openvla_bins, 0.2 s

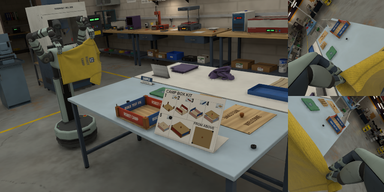R -806 -415 2516, 10 94 34, 63 20 -75, 0, tips 12 31 106, 19 42 105, 3 41 105, -11 38 102. L -544 -597 2686, 10 93 35, -63 -21 75, 0, tips 12 -32 106, 17 -43 106, 4 -43 106, -10 -38 103. Base. Camera 1613, -10 -93 -34

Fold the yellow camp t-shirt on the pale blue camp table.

128 128 128 128 128 128 0 128 128 128 128 128 128 128 128 128 128 128 128 128 128 128 128 128 128 0 128 128 128 128 128 128 128 128 128 128 128 128 128 128 128
